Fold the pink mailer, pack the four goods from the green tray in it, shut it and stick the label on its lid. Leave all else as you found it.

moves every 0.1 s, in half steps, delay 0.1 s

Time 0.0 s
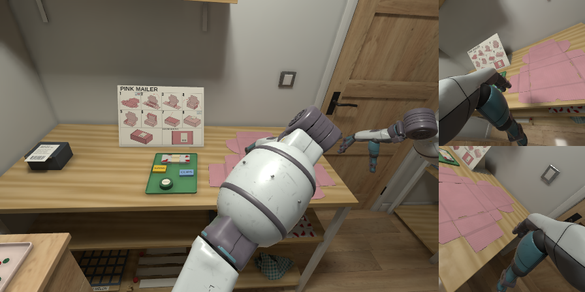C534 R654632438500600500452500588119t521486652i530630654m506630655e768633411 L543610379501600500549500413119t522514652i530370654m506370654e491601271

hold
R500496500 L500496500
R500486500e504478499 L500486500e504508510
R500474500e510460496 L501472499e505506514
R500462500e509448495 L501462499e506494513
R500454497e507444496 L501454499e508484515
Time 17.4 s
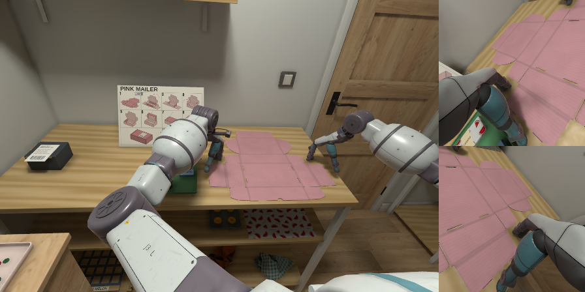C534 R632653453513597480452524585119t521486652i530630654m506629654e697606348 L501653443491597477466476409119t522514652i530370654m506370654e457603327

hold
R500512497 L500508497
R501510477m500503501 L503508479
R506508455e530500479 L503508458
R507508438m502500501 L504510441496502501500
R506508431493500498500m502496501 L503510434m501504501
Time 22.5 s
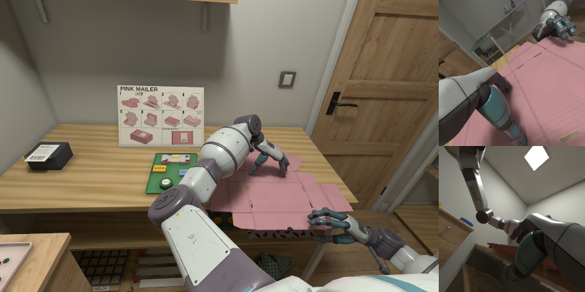C534 R596664375409537517463407506076t522510653i530606655m506606655e701658269 L562657435501600502400501495119t521514652i530370654m507371655e483612341

R501502504 Lm498494501
Lm497493500
hold
Lm498493500
R501502507
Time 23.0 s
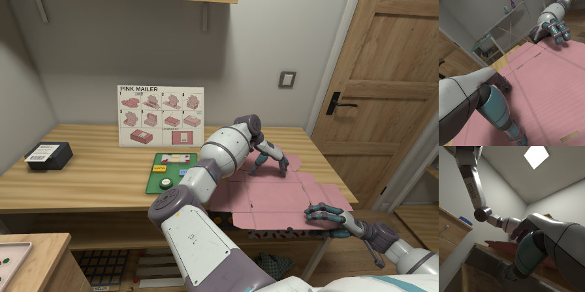C534 R596664376409538517463407507076t522510653i530606655m506606655e701658270 L562656435501600502400501495119t521514652i530370654m506371655e483612340

R501504507 Lm498493500
Lm498492500
hold
hold
R501464507
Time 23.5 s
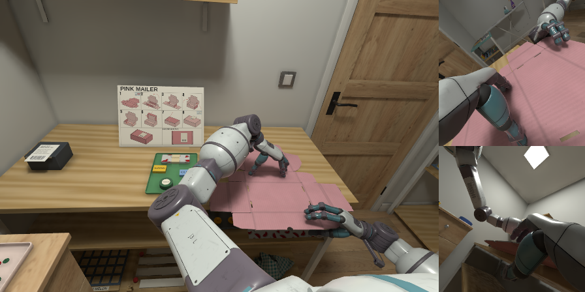C534 R596665376409538517463407507076t522510653i530606655m506606655e701658270 L562657435501600502400501495119t521514652i530370654m506371654e483612340

R501428510e526484512
R502412511e532476518 Lm498492500e508490509
R502414511e530476519 Lm497492500
R502412514e527476524
R500416518e525478528 Lm497491500
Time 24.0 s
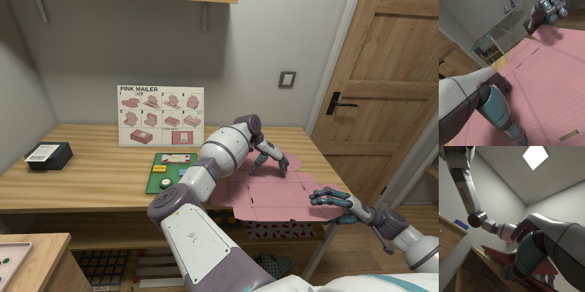C534 R596643378409538517462408507077t522509653i530606655m506606655e708652274 L562657435501600502400501495119t521514652i530370654m506370654e483612341

R501416526e522476537
R499418533e518476545
R499422541t500502500e512476553
R498428549e506478558
R498432558e500476564
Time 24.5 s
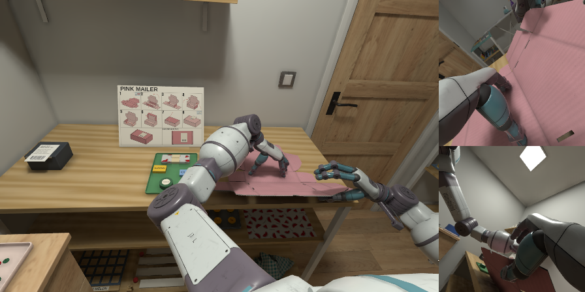C534 R595621386409538517463408507078t522508653i530606655m506606655e713646287 L562657435501600502400501495119t521514652i530370654m506370654e483612341

R499436565t499503499e496476568
R499442571e492476569
R498454564e489480560
R502494517t499503500e498498510 Lm498491500
R505536463t499504500e508516455
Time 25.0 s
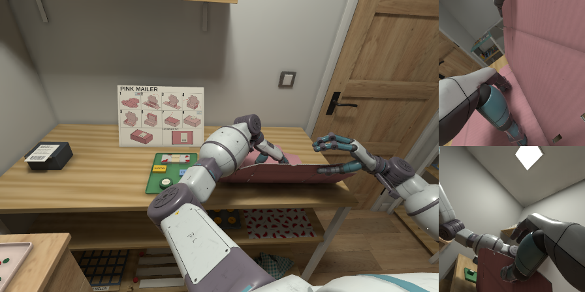C534 R594608399409538517463408507077t522509653i530606655m506606655e711640301 L562657435501600502400501495119t521514652i530370654m506369654e483611341

R507564438e509528428
R506568441t499502501e503528428
R503576449e497526430 Lm497492501
R504580456t499501501e494524436 L503524497t500498501i500501501m499498501
R502584463t499500500e489526443 L499488487501498510500t500495501i500505501m500504500
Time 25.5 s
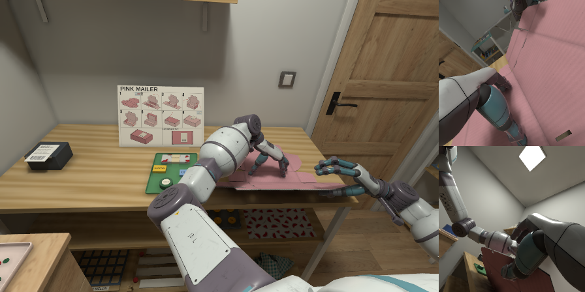C534 R595626383409538518463407507074t521512654i530606655m506606655e712647283 L562656435500600502400501495119t522514652i530371654m505369655e482612341

R502588472t499499500e483526451 L496452471507498507500m501505500
R501586480e477524462 L494444439509500508500t500494501i500504500
R500588482t500498500e475522469 L493470407509500510500i500499499m500505500
R497588479e476522470 L496520402506500513500i500496498m500504500
R498580480e480518472 L498538422504500510500i500495498
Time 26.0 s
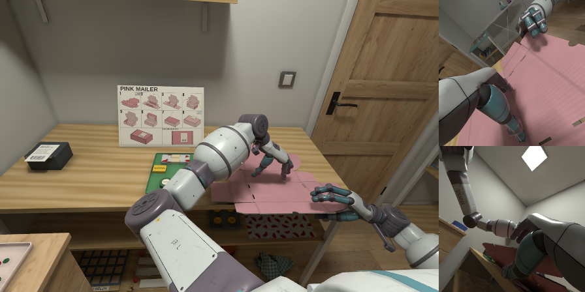C534 R596649377409537517463407507075t521511654i530606655m506606655e706654272 L561650418493599510400493494107t522507653i529382657m506376655e469612331

R501550489e490508482 L498534456i500495498
R500520497e498502494 L500516484499500501500i501495498
Re503498500 Lt500498501m500502500
Lt500489502i501500500m500505500
R500502500t501499500 Lt500484502i500504500m500507500
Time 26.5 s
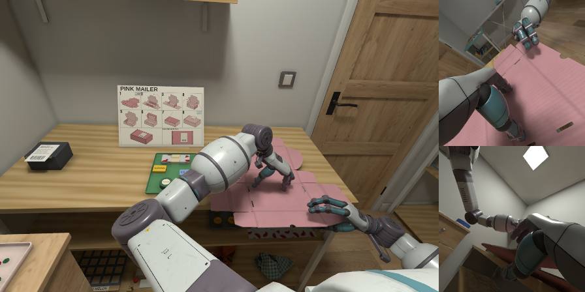C534 R596655376409538517463407507076t521510654i530606655m506606655e705656270 L561654412491599510401491494101t522503655i529383657m506379655e466614328

Lm500505500
Lm500502500
Rt500500499 L499504499t500514498i501487496m500494500
Li501483495
L499502499i501481494
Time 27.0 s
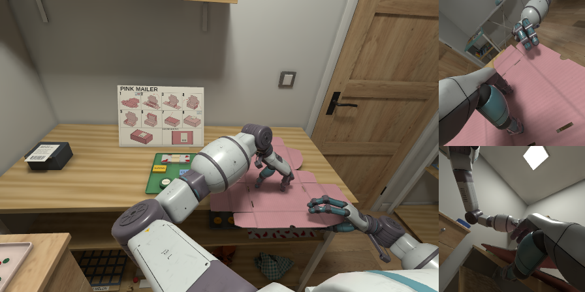C534 R596655376409538517463407507076t522510653i530606655m506606655e705656270 L561654412491599510401491494099t522501655i529384657m506379655e466614328

Lt500505499i501484493
Li501484492
Li500496497
Rt500500501 Li500507502
hold
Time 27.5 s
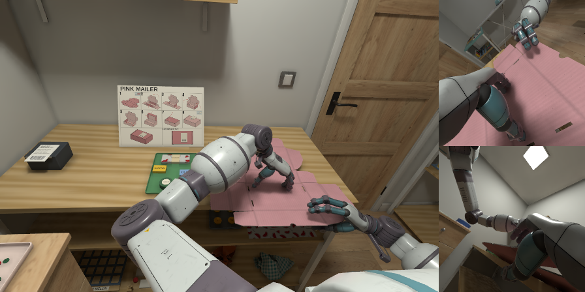C534 R596655376409538517463407507076t522509653i530606655m506606655e705656270 L561654412491599510401491494112t522506654i530370652m506378655e466614328

L500502500i500508503
R502494496t500499500i500501500m500501500 L500516497
R502488493 L502532493i500503502
R502484493 L502542490i500503501
R502486493 L502552490500498503500
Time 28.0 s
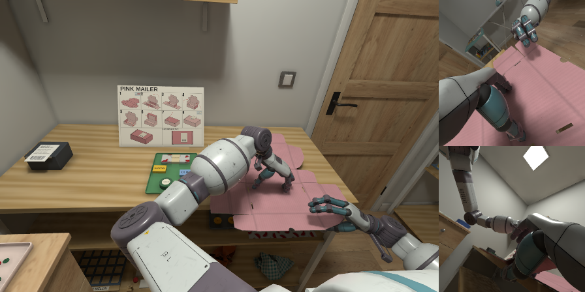C534 R596653374409538517463407507079t521508653i530607655m506607655e706655269 L561655411493599511400494494108t522506654i528378655m506378655e466615326

R503486495499498499500 L501554492
R503484500t500499500i500502500m500502500 Li503501500
R499462511500500497500t500498500i500504500m500504500e524482518
R497438521499500496500t501500500i500502500m500502500e533472535 Li504501501
R497432532498500494500t500499500i500504500m500504500 Li505501501
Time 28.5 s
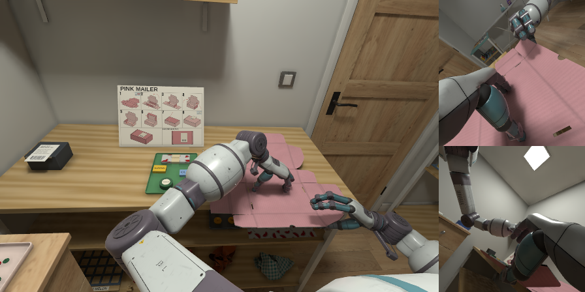C534 R596644374410540516461408507089t522501653i530610655m506610655e710651272 L561656411499599511400500493107t522506654i526379654m505378654e464618323

R495446539498500494500t500502501
R494464545499500496500i500503500m500503500 Li506500501
R497476548500500494500t498506501
R497488548t496509501e500488545 Li507500500
R497494548500500497500t495510501 Li508500500
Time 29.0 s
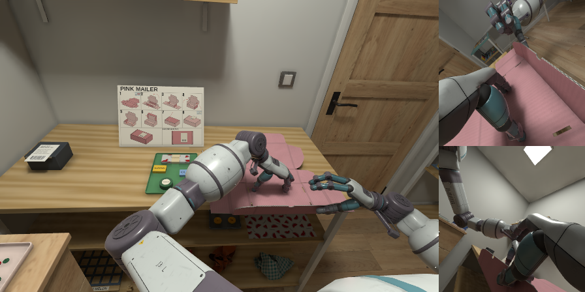C534 R594635384412544516457410508095t525497653i530613655m506613655e712647284 L561656411499599512400500492108t522506654i527379655m506378655e464618323

R498504549500500497500t493510501
R496510549502500496500t492509500 Li509500501
R496520549502500496500t488508500
R494526548503500497500 Li509499500
R495524539t483504499 Li510499500
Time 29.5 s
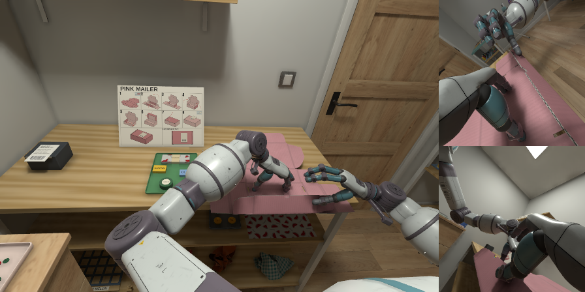C534 R594637393413548515453412510086t528507654i530613655m506613655e710646293 L561656410499599512400500491109t522506654i530377655m506378654e464618323

R496514520t484502499
R504496478504502504500t488499499e510500475
R510484435504502507500t491498499i500499500m500499500 Li506502501
R512502414502500509500t496496499 Li505503501
R512528417502500509500t500496499e508520413 Lm499501500
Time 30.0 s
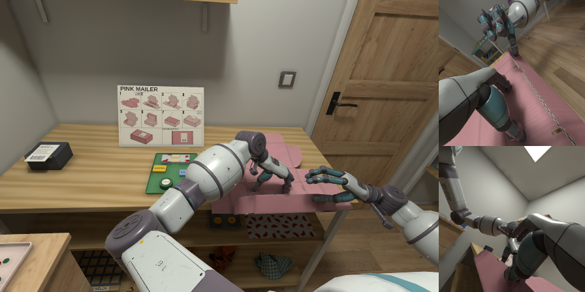C534 R594635384412544516457410508084t512509653i530612655m506613655e712647284 L561657411499599511400500492109t522506654i531376654m506377654e464618323

R507530448t504496500 Li505503501
Rt508497501 Li505503501
R503506503t508498501
Li504504501
hold
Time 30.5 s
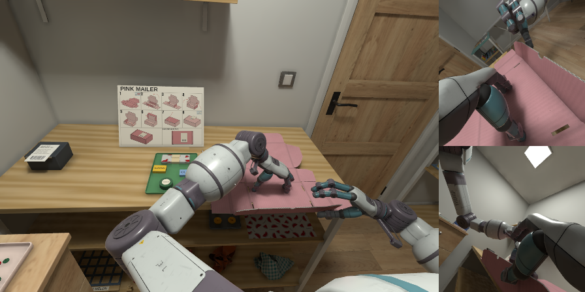C534 R595639377411542517459409507088t521504653i530612655m506612655e713649276 L561657411499599511400500492109t522506654i531376654m506378654e464618323

Li504505501
R501504504 Li504505501
R500504503 Li504505501
Li503505501
R501504504
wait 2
R530520516492494488500t500503500i500497500m500497500 Li503506502m501500501
